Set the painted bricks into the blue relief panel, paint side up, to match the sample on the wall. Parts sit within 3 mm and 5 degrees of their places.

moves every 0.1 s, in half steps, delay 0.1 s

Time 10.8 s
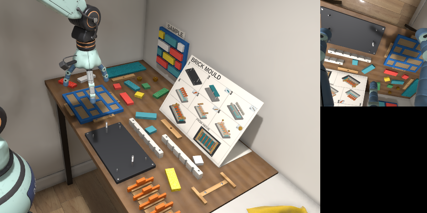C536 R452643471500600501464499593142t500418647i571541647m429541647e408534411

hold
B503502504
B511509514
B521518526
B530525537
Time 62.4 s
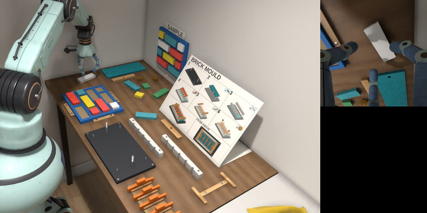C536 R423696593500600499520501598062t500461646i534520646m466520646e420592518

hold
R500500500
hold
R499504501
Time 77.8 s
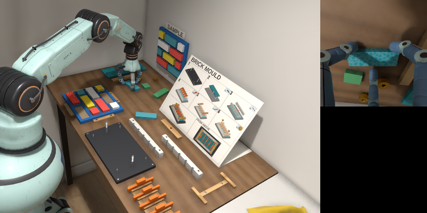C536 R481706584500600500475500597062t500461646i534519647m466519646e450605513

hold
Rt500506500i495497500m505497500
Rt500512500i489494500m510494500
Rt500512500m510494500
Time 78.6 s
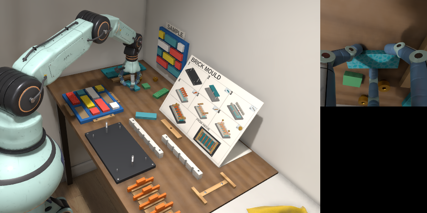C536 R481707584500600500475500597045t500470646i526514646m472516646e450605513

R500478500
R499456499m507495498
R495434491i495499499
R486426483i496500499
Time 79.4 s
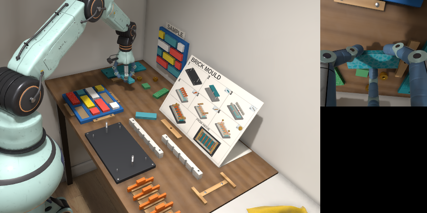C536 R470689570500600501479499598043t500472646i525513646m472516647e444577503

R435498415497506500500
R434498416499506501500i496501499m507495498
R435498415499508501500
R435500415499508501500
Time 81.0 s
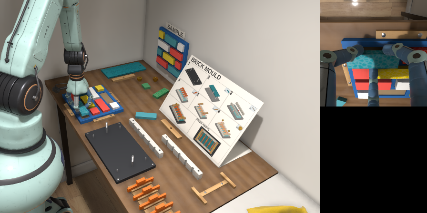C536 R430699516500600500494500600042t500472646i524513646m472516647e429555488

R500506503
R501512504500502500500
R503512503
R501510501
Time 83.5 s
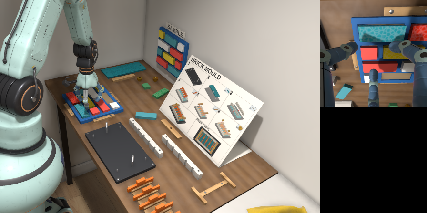C536 R445691518500600501495499600062t500462646i534519646m466520647e435551480

R602498511
R602498511500502500500
R599500511500504500500
R600500509
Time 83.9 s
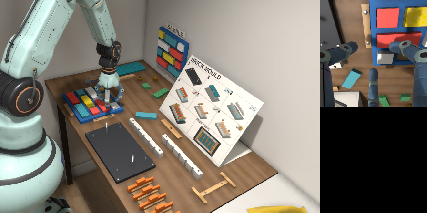C536 R468690521499600500498500600062t500461646i534519646m466520647e445555480

R599502508500502497500
R600504509500502497500
R599504511499504499500
R592510509
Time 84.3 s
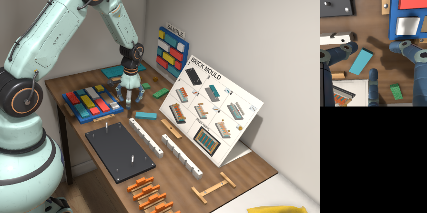C536 R490691523499600500500500600062t500461646i534519646m466520647e455562480

R580516509501502499500
R558522506
R538526502
R518518502
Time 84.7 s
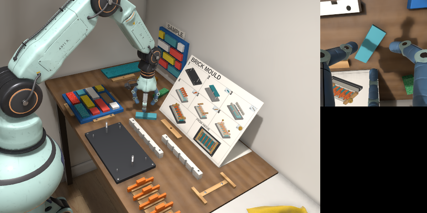C536 R503695524499600500501500600062t500461646i534519646m466520647e462569482

hold
hold
hold
R500524503
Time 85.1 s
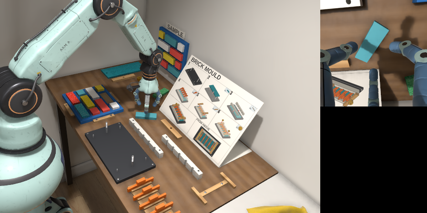C536 R504696525500600500501500600062t500461646i534519646m466520647e463570482

R500548503499500499500
R501550501
R500538500
R499522499
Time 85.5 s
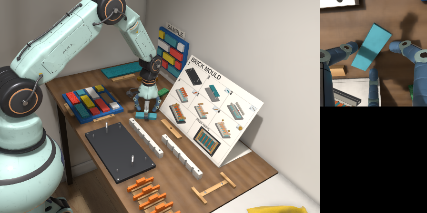C536 R504706525500600500501500600062t500461646i534519646m466520647e466576485

hold
hold
Rt500505500i495497500m505497500
Rt500511500i490494500m511494500
Rt500511500i490494500m511494500
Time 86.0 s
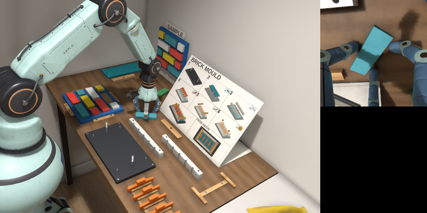C536 R504707525500600500501500600057t500464646i532518646m468518647e466577486

Rt500502500i496498499m504498499
Rt500501499i498498498m502498498
Rt500505498i496496498m503496498
R500498500t500507498m504496499
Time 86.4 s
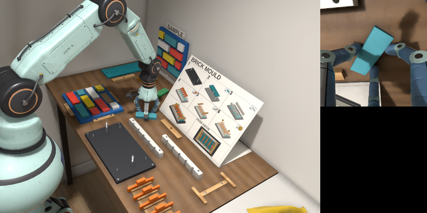C536 R504707525500600500501500600046t500468647i526515646m475515646e466577486

R500480500
R500460500t500506499
R497440503i496497499m504497499
R490430507500502500500
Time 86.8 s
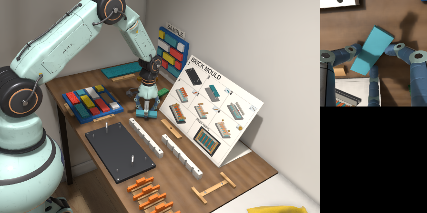C536 R504701525501600500501500600044t500469647i525515646m476515646e463571483

R471446516500512500500
R453468526499524501500
R444484531499530501500
R441490534500534500500
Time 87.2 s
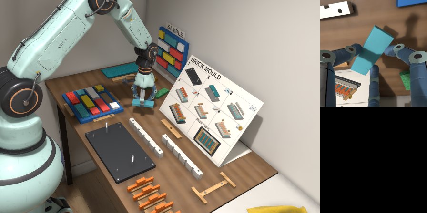C536 R496690529500600500514500599042t500469647i524515646m477515646e456565483

R441494534500536500500
R440498533500536500500
R441500534501534501500
R441500534501534501500
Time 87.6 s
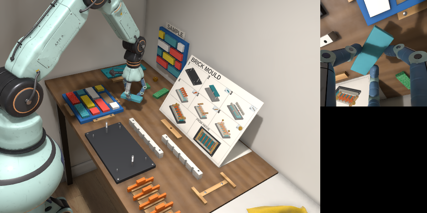C536 R483689536501600500539500592042t500469647i524515646m477515646e450564487

R441500531500536500500
R441502531500536500500
R443506533500534500500
R443512533500536500500
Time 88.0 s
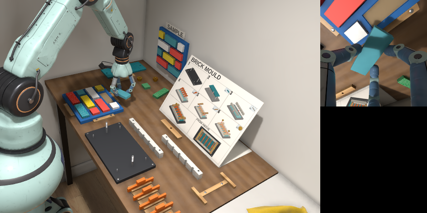C536 R470690544501600500563500578042t500469647i524515646m477515646e444564491

R446520533500536500500
R450528529501534501500
R464536520501526501500
R479538512500516500500
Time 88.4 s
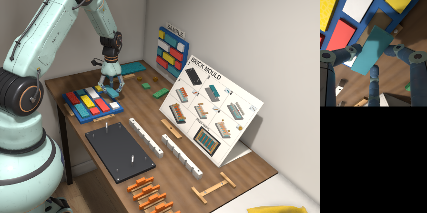C536 R459695550500600500581500559042t500469647i524515646m477515646e440568497

R491524505
hold
hold
hold
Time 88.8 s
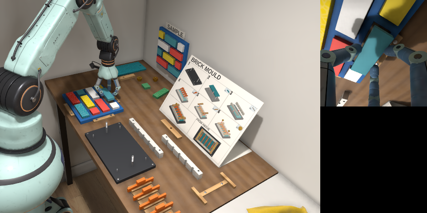C536 R457699551500600499583500555042t500469647i523515646m477515646e440570499

R499506499
R497512500500502500500
R497514500
R500510500
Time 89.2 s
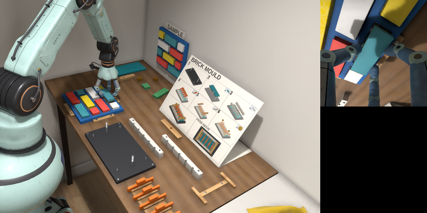C536 R456701551500600499584500555042t500469647i524515646m477515646e440571500

R500508500
R500508500t500504499m502497499
Rt500501500i499499500m501499500
Rt500499500i501501500m499501500
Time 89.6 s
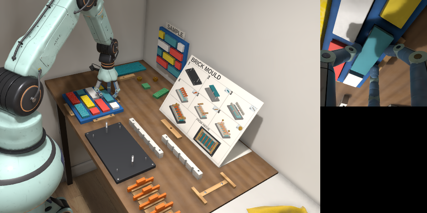C536 R456703551500600499584500555042t500469647i523515646m477515646e441572500

Rt500497500i503502500m497502500
Rt500495500i505502500m495502500
hold
hold
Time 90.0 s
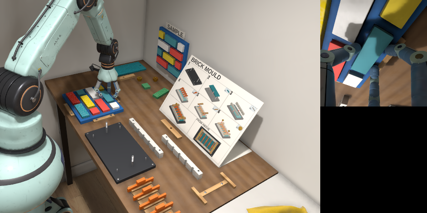C536 R456703551500600499584500555050t500465647i527517646m473517646e441572500

hold
hold
hold
R500484500
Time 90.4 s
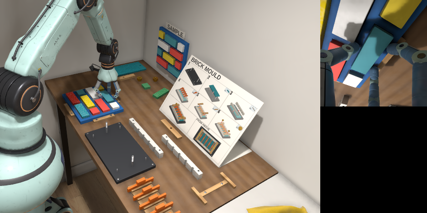C536 R456703551500600499584500555053t500464647i528518646m472518646e441572500

R500464500t500494499i505503500m494503500
R500446500t500486499i514507500m486508500
R500434500t500487500m486507500
R500422500t500492500i510505500
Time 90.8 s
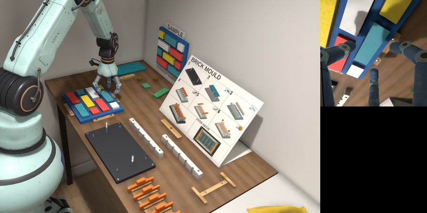C536 R457692551500600500584500555076t500452646i538523646m461524647e439565495

R500414500
R500420500
R499428501
R499444501
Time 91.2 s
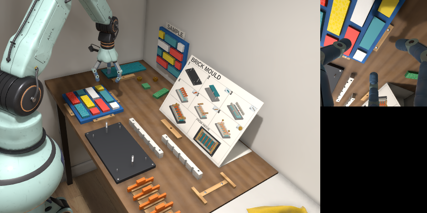C536 R456674551500600500584500555084t500450646i542525646m457525647e435556487

R501458501
R501478501
hold
R500500500
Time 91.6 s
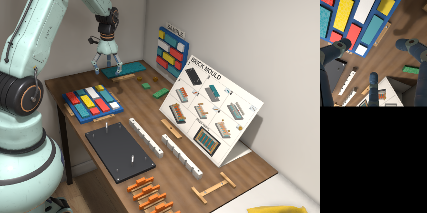C536 R456668551500600500584500555084t500450646i542525646m457525647e434554485

hold
hold
hold
hold
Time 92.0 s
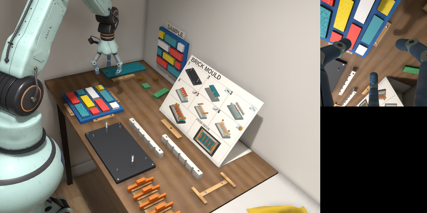C536 R456668551500600500584500555084t500450646i542525646m457525647e434554485

hold
hold
hold
